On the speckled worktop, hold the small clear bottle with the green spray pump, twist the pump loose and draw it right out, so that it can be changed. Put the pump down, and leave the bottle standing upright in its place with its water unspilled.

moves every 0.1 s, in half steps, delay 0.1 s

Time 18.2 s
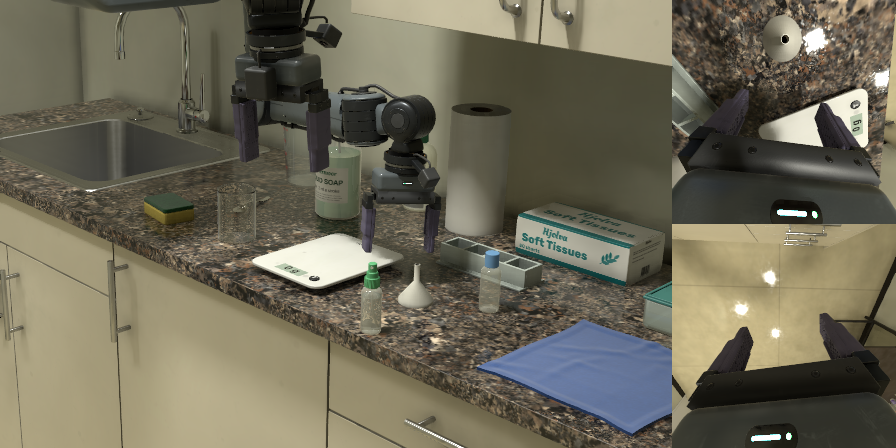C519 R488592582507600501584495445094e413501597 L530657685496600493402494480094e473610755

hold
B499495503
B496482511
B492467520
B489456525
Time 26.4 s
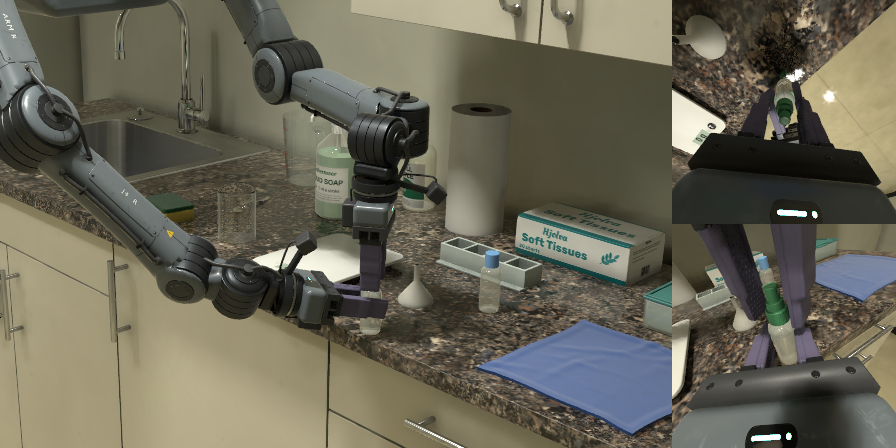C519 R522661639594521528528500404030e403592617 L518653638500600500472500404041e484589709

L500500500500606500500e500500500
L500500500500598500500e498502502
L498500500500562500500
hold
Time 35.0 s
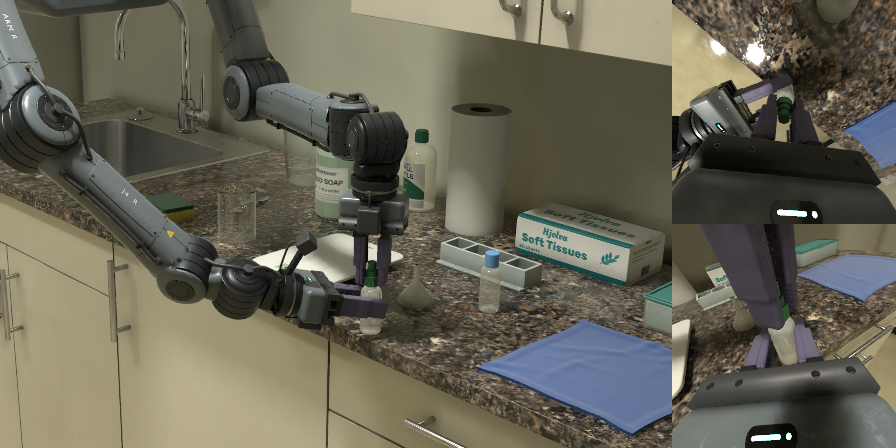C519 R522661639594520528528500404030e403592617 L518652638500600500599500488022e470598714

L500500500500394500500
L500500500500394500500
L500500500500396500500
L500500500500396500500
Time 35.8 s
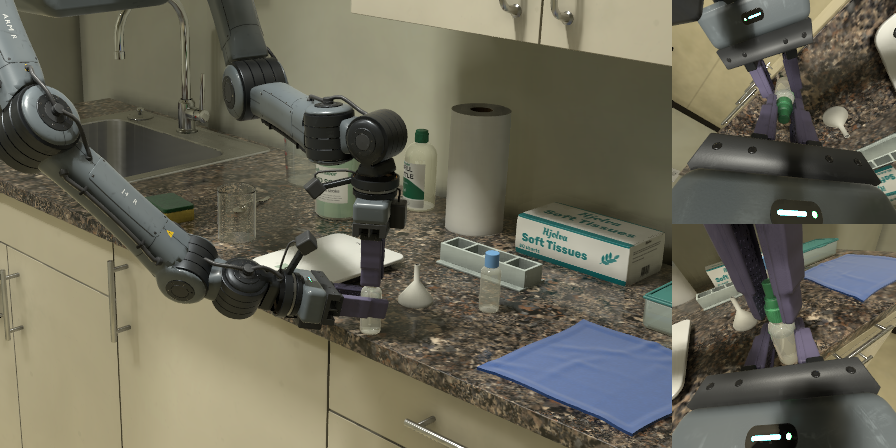C519 R522661639594521528528500404030e403592617 L518652638500600500507500600022e470597712

L500500498500396500500
L500500498500396500500
L500500500500394500500
L500500500500394500500
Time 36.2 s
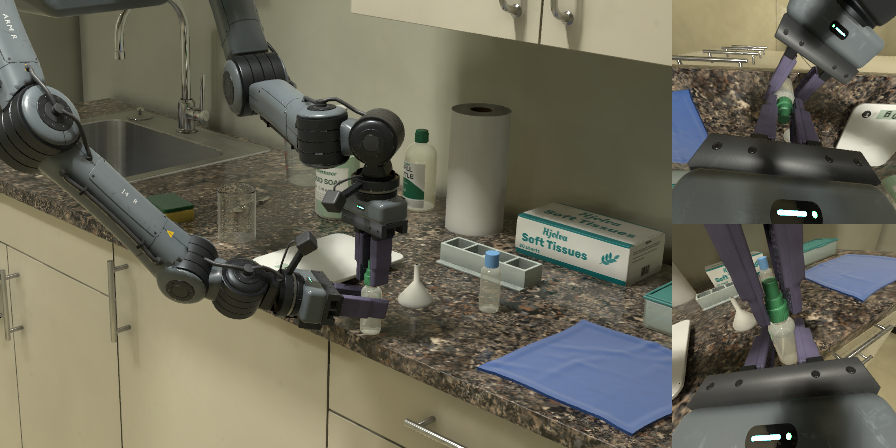C519 R522661639594521528528501404030e403592617 L518652638500600500433500574022e471594707

L498500500500394500500
L498500500500394500500e497488482
L500500498500394500500e500498498
L500498500500402500500e502502504
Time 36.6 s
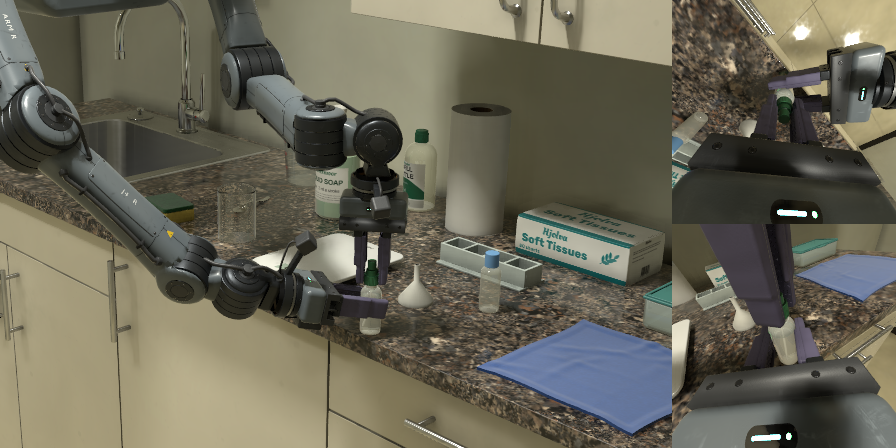C519 R522661639594521528528500404030e403592617 L518652638500600500400500502022e470590702

L500492500500440500500
L500486498498480500500
hold
L498490498
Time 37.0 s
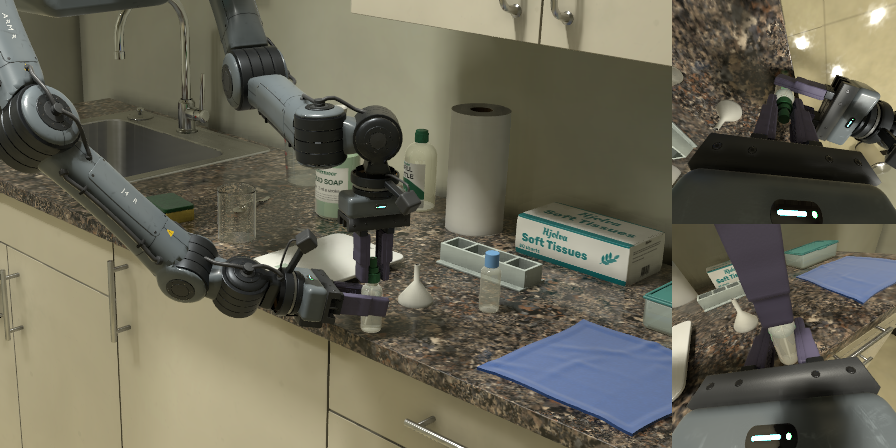C519 R522660639594520528528500404030e403592617 L518651638501600500406501466022e471590702

L498492498500500502500
hold
hold
L500500498
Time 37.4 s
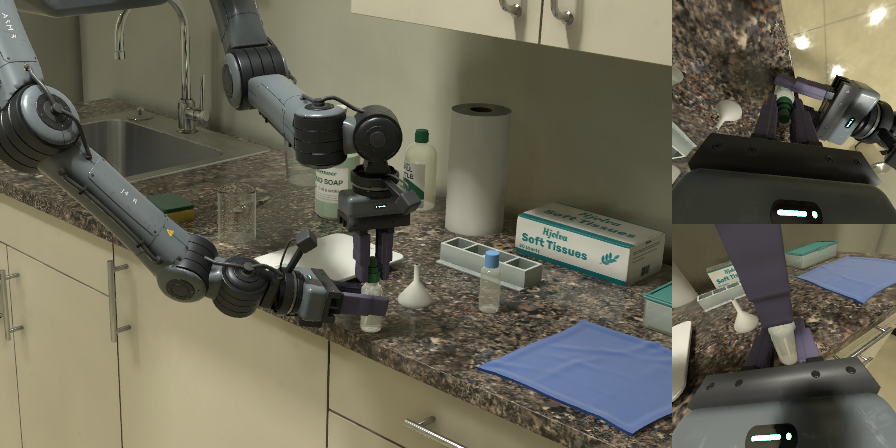C519 R522660639594520528528500404030e403591617 L518651638501600500406501466022e471590702

L500506498500494502500e496502502
L500504498500462500500e496502500
L500502500500428500500e498500498
L500500500500412500500e498498496
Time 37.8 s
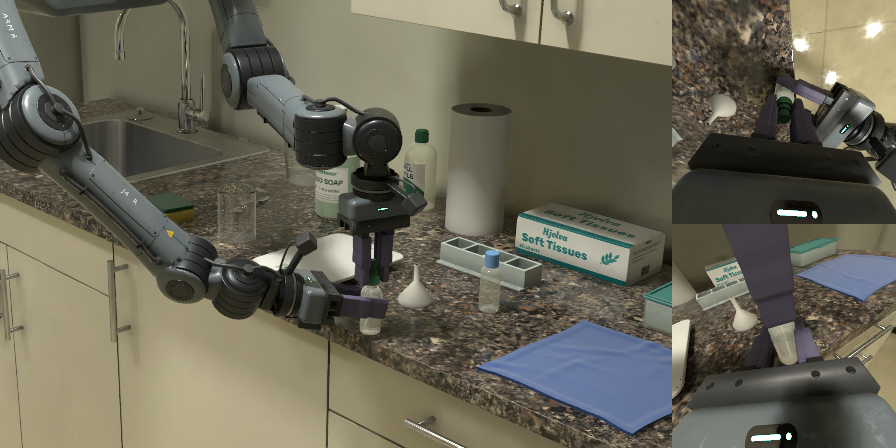C519 R522661639594521528528500404030e403592617 L518652638500600500415500448022e470590702

L500500500500410500500e498496494
L500500500500410500500e497492488
L500500500500416500500e497492488
L500492500500448500500
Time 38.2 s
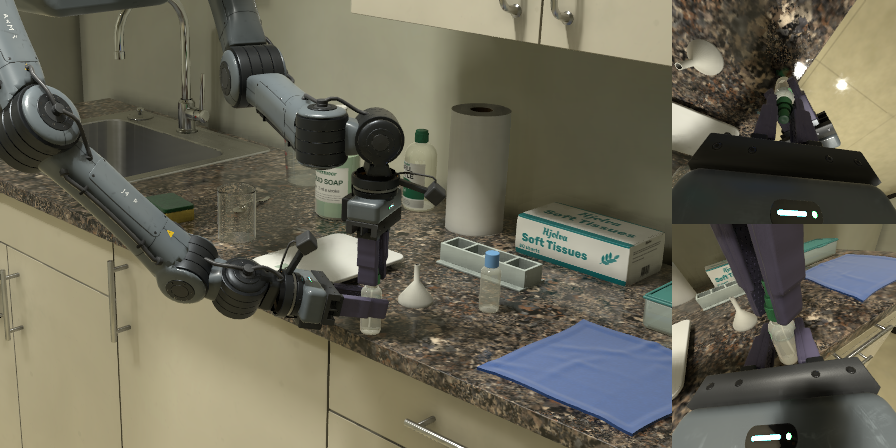C519 R522661639594521528528500404030e403592617 L518652638500600500467500406022e470589701

L500486500500482498500
hold
hold
hold
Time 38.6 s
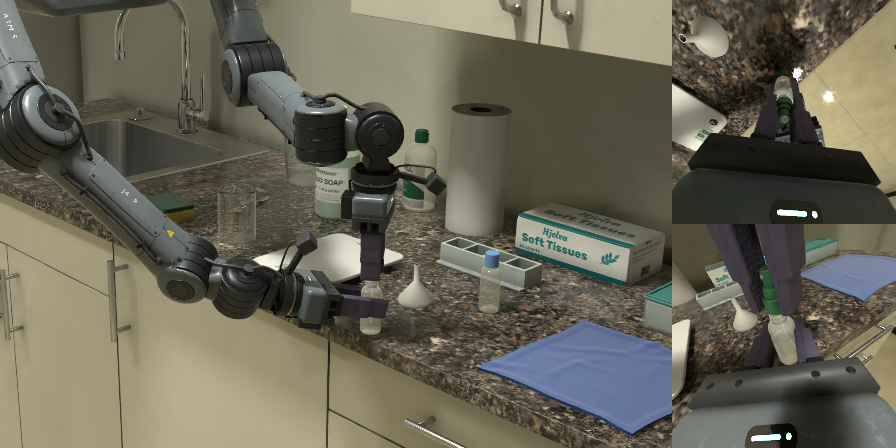C519 R522661639594521528528500404030e403592617 L518650638501600500481500402022e471588700

R500500500500500500508 L502480500500512500508e519504515
L502460500500522500500e536510532
L504448504500526502500e546510542
R500500500 L502440506500526502500e548506542
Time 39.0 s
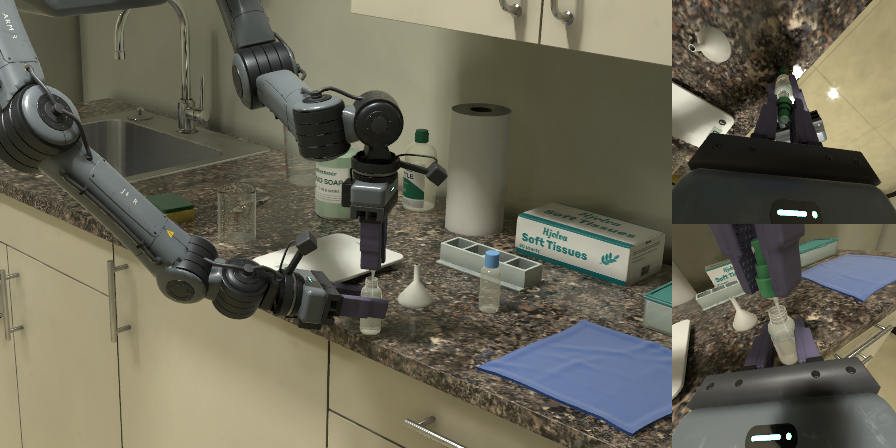C519 R522661639594521528528500404030e403592617 L518644638501600500471501404022e475589703

L500434506500526500500e550498537
L506436504498526500500e539498530
L534450498492522494500
R500500500500500500529 L565470491487516485500
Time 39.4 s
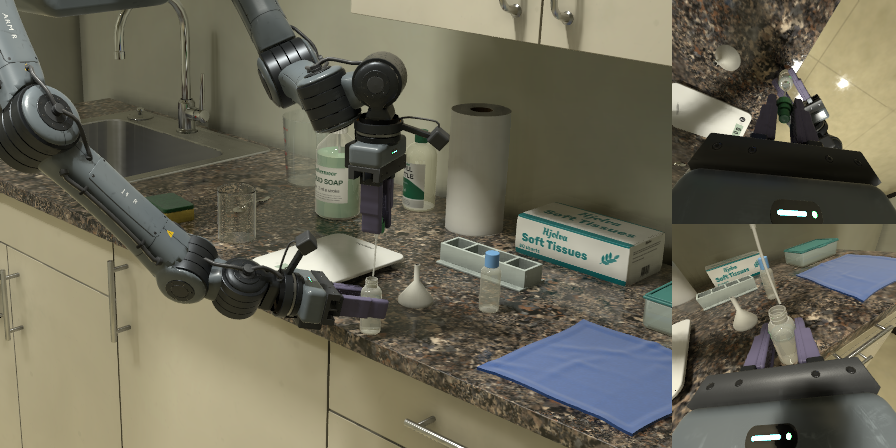C519 R522661639594521528528500404031e403592617 L520630638502600499453500412022e485590711

L587492486483514481500
L595512485483514479500
L593532485483512479500
L589546486483512477500
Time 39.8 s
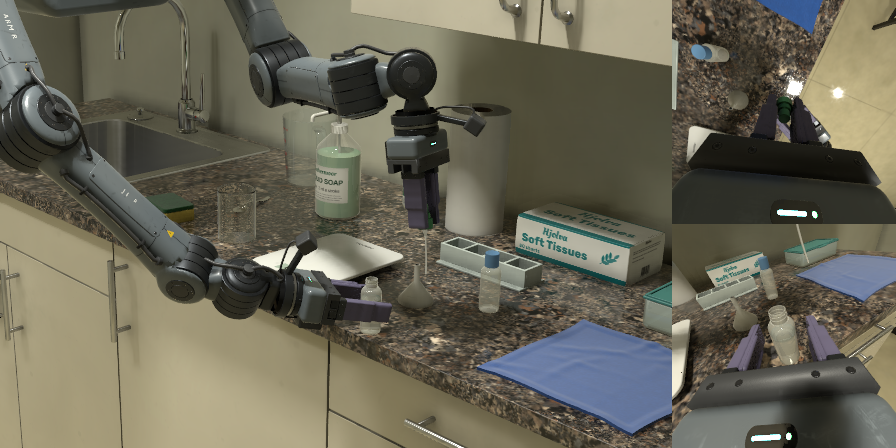C519 R522661639594521528528500404060e403592617 L541631635515598484443495418022e479589705

L581562488485512475500
R498500500 L569572489485512475500e465506488
R488496497 L551576491483512475500e470516504
R476494493 L534572492483512475500e477524521
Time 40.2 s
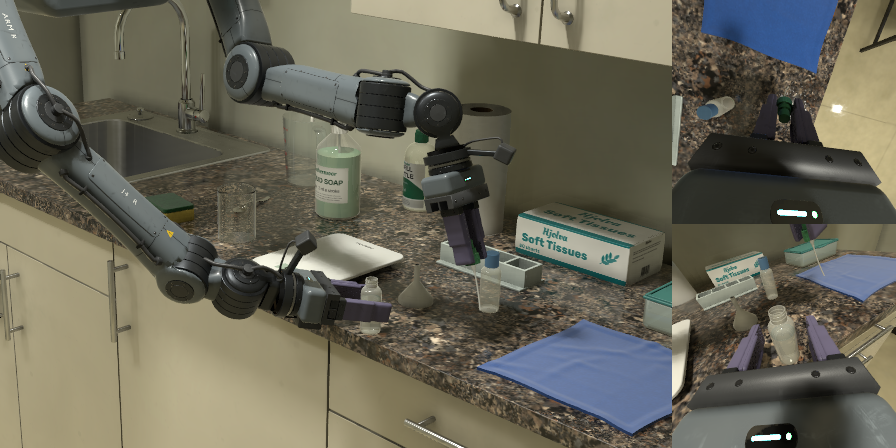C519 R522661639594521528528500404060e403592617 L555644632527593473435497424022e473589701

R465490488 L518566493485512475500e480530533
R459486486500500502500 L508558496485510477500e480532535
R457486486495500514500 L489550511489506485500e478534541
R457488486491500526500 L473544527e472532543
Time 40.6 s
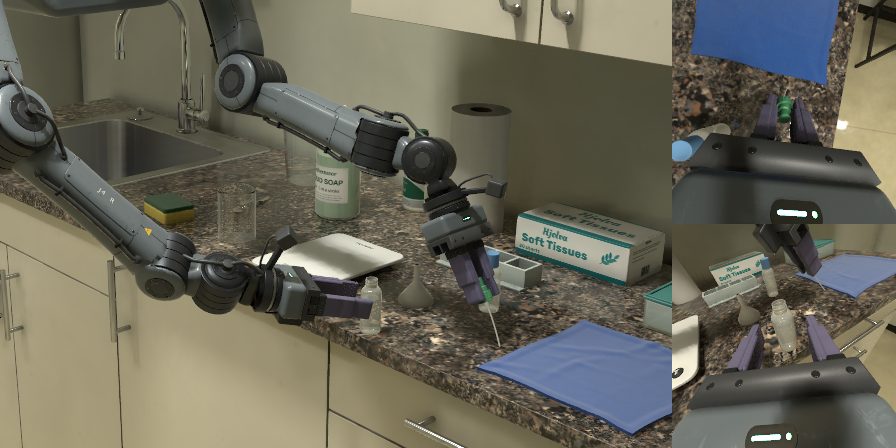C519 R514659636593523527528500404060e396590609 L559657632539584461429500429022e469594707

R457484486490498532500 L471542527e478526535
R457482488490498534500 L477542521500500502508e487516523
R465478488490500534500 L485536513
R468476490490500532500 L490530507
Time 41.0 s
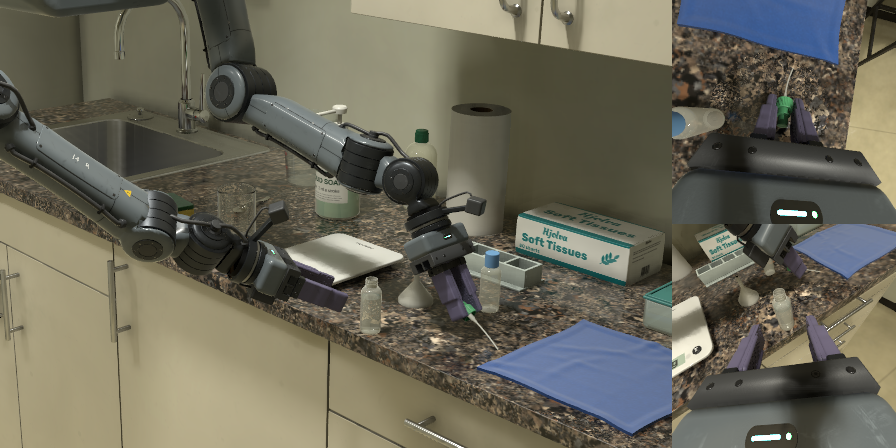C519 R504655634585546525528500404060e390579594 L554666637540583460429500429023e464600714

R478478493493498520500 L494522506
R486482495498498508500 L496514504
R494492500
hold
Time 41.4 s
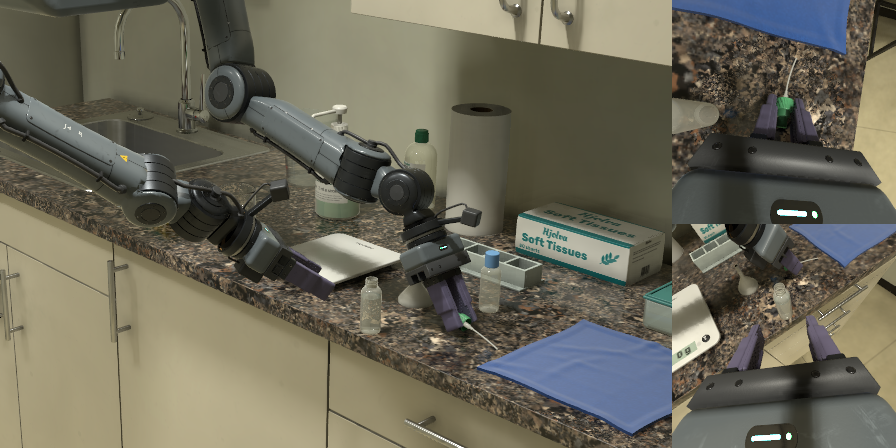C519 R500651632579557523529500404060e387571588 L553670638539583460429500429023e464600715

hold
hold
hold
hold
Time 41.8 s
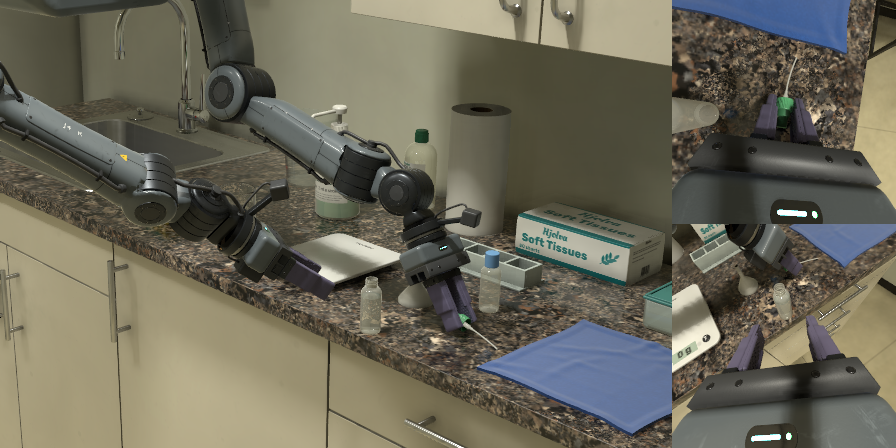C519 R500651632579557524529500404060e387570587 L553670638539583460429500430022e464600715

L500500500500500500518
hold
hold
hold
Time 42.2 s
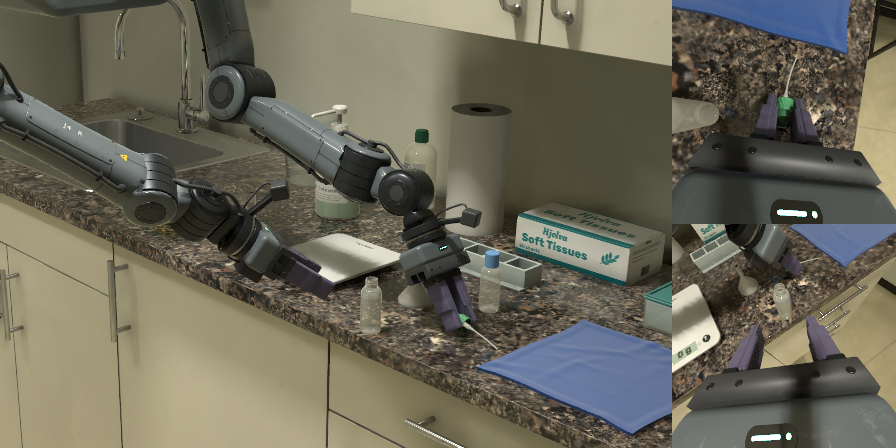C519 R500651632579557524529500404060e387570587 L553670638539583460429500430022e464600715

hold
hold
hold
hold
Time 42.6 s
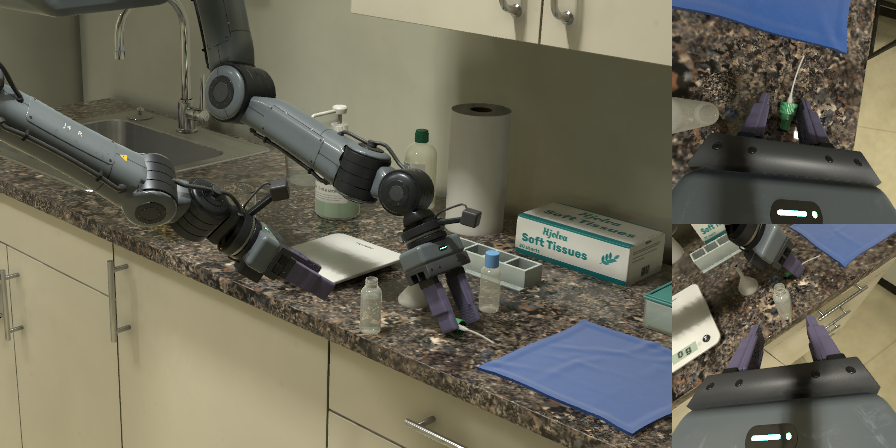C519 R500651632579557524529500404060e387571587 L553670638539583460429500429040e464600715

L498490502
L494470506e493512522
L490446509e488518531
L487424515e481516527
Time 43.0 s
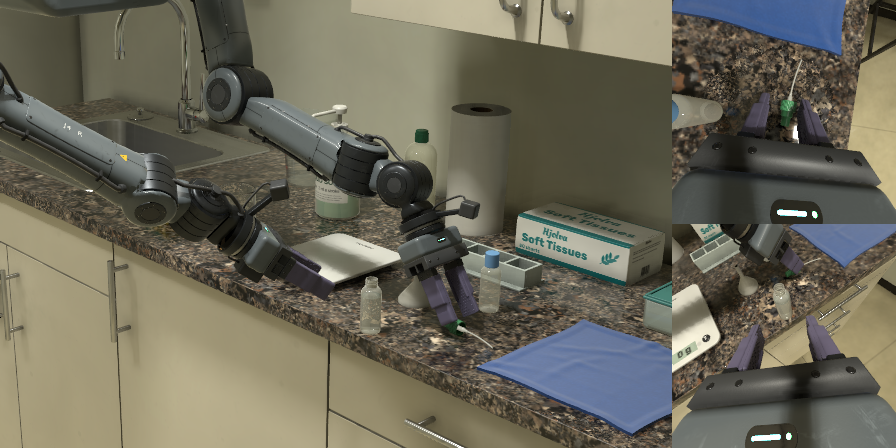C519 R500651632579557524529500404060e387571587 L551663639539583460429500429040e462602719

L485414515
L483416513
L488438509
L496472506
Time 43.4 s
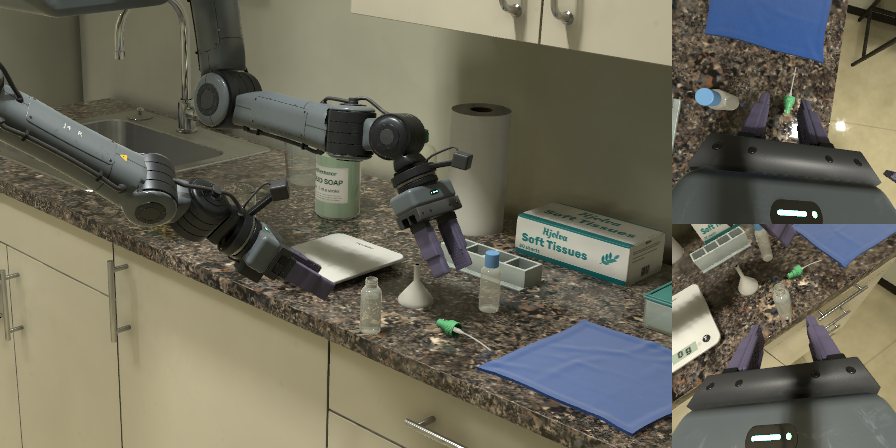C519 R500651632579557524529500404060e387571587 L548647642539583460429500430040e458604722

hold
L500500500
hold
hold
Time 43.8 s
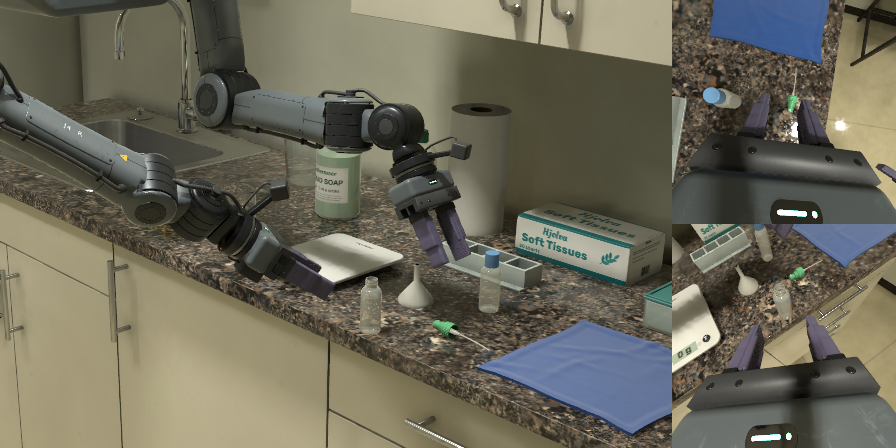C519 R500651632579557524529500404060e387571587 L548645642539583460429500430040e458604722

hold
hold
hold
hold
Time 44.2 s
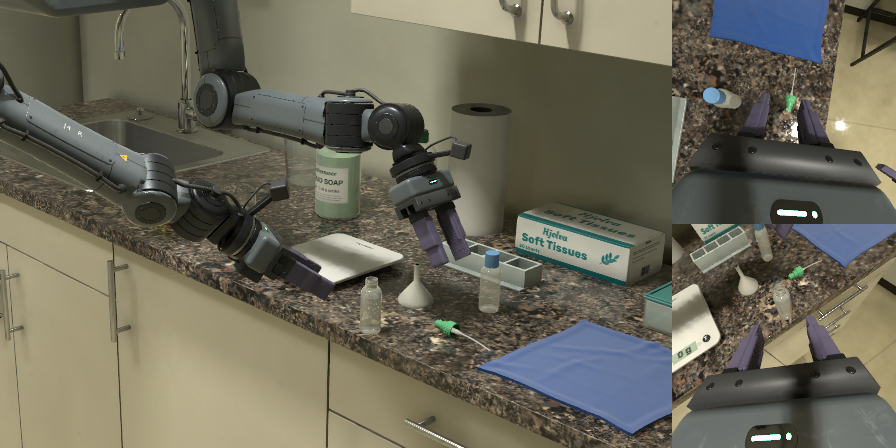C519 R500651632579557524529500404060e387571587 L548645642539583460429500430040e458604722

hold
hold
hold
hold
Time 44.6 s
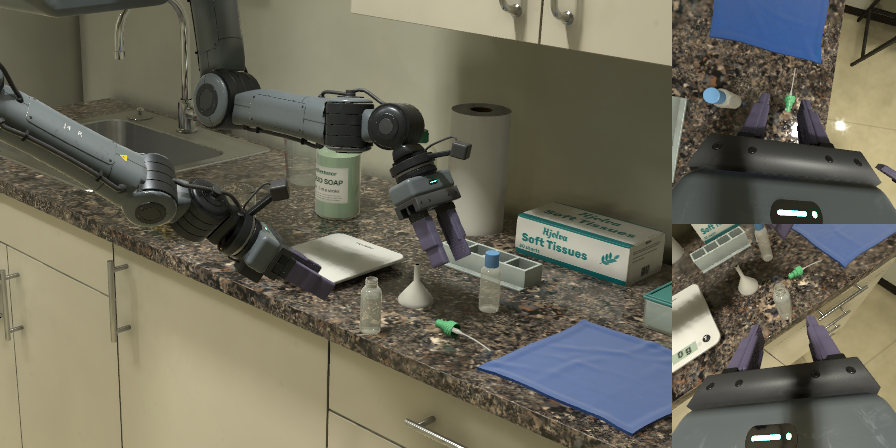C519 R500651632579557524529500404060e387571587 L548645642539583460429500430040e458604722

hold
hold
hold
